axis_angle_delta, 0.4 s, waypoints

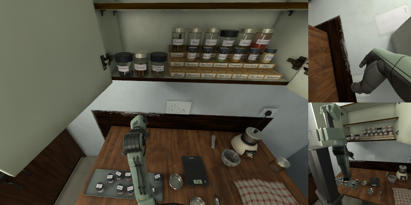R 502 268 449, 59 -21 -78, 58 79 22, 41, tips 19 15 149, 19 97 150, 8 53 90, -13 49 79. Base. Head 24 38. Camera 109 35 1004, 72 32 -62, 40 -92 0

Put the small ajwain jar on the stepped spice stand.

position: -7.2 5.2 -12.3; rotation: -0.69 -0.31 -0.65 11.4; gripper: 4.1; thumb: 0.0 0.0 0.0; index: 0.0 0.0 0.0; middle: 0.0 0.0 -0.1; ring: 0.0 0.0 0.0
base: 0.0 0.0 0.0
